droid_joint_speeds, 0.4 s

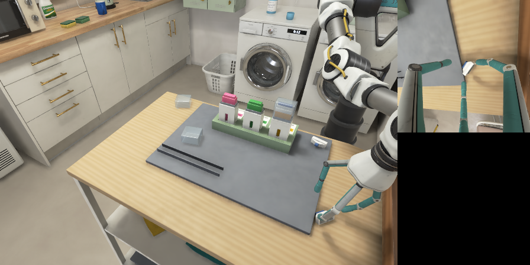R joints 67 -18 -36 41 16 -112 -17, 687 17 53, -4 -23 -97, 61 76 -21, 72, tips 0 -42 200, 36 21 200, -37 21 199. Torso joints 357. Base. Camera 1164 -42 601, -63 -44 -64, -56 83 -3

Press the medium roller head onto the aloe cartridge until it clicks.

[-0.03, 0.01, -0.01, -0.08, 0.01, 0.09, -0.02, 0.59, 0.000, 0.000, 0.000, 0.000, 0.000, 0.000, 0.000, 0.000, 0.000, 0.000, 0.000, 0.000, 0.000]
